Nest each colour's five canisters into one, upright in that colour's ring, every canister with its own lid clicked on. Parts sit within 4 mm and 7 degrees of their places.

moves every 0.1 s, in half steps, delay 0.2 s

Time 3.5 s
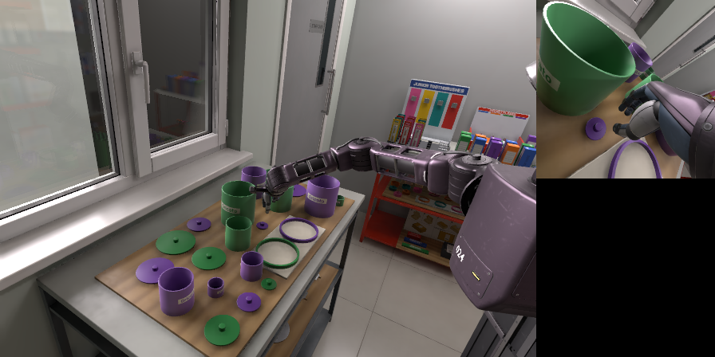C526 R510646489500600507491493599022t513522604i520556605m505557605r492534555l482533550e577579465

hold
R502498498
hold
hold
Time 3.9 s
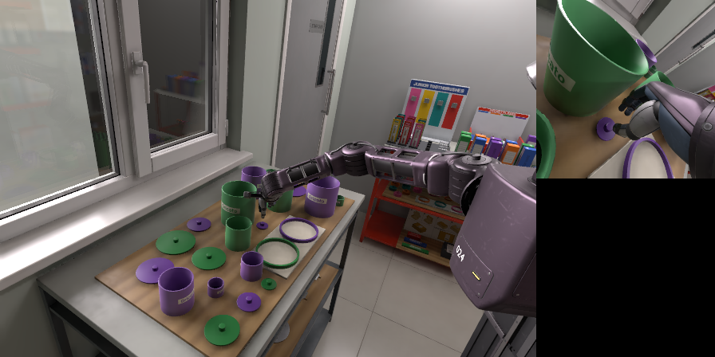C526 R508649489499600508493492599022t513522604i520556605m505557605r492534555l482533550e574581463

hold
R502496496
hold
hold
R502498498
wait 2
R504512496
R506526496
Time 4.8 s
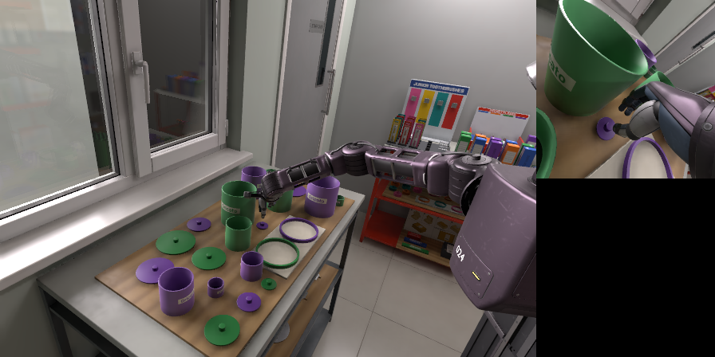C526 R508649488499600508493492599022t513522604i520556605m505557605r492534555l482533550e574581463

R506538496
R504538496
R502532496
R502522498t500505500i500495500m500495500
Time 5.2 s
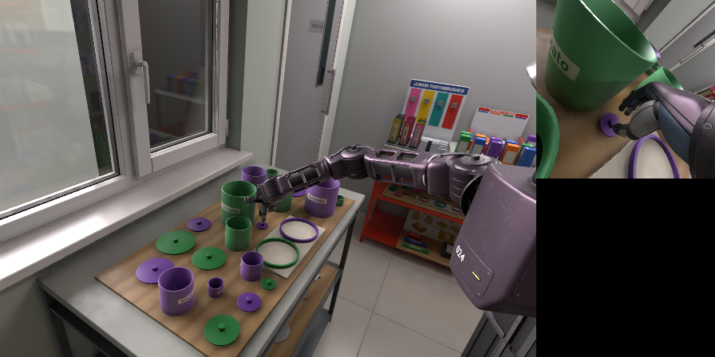C526 R509654488499600508493492599022t513522604i520556605m505557605r492534555l482533550e574583462

R500512498
R502506498i500495500m500494500
Rt500505500i500494500m500494500
Ri500495500m500494500
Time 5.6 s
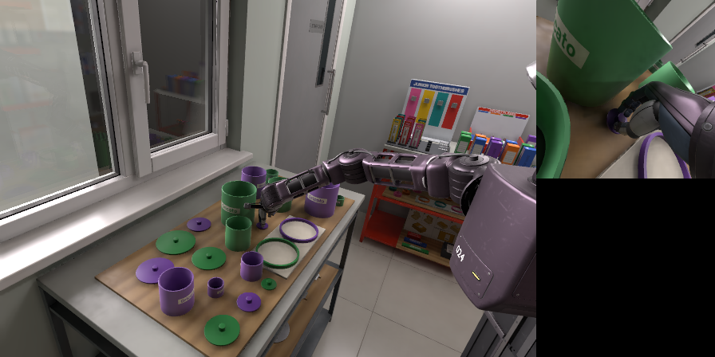C526 R509659488499600508493492599014t513526605i520552605m505553606r492534555l482533550e573586460

Rt500501500i500499500m500498500
Rt500505498i499498498m500498498
Rt501510497i499496498m500496497r500500498l500500498
R502492498t501513496i499494498m500495497l501500498
R502478498r500500497
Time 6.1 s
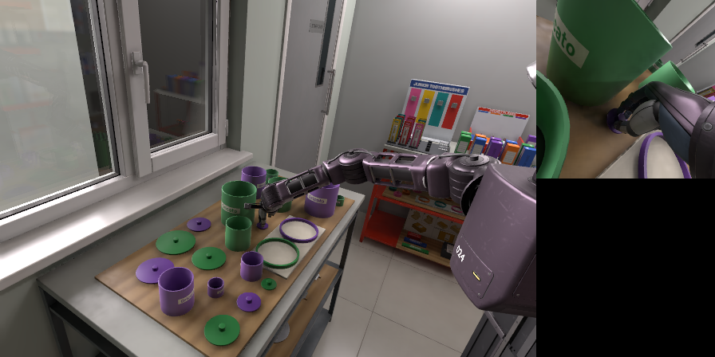C526 R509659488499600508493492599010t513527605i520550606m505550606r492534555l482533550e573586460

R500450496i499493498m500494498l501500498
R498420494r500500498e508450520
R496396486500498500500r500500498l500500498e508428522
R491386474500494500500e500414516
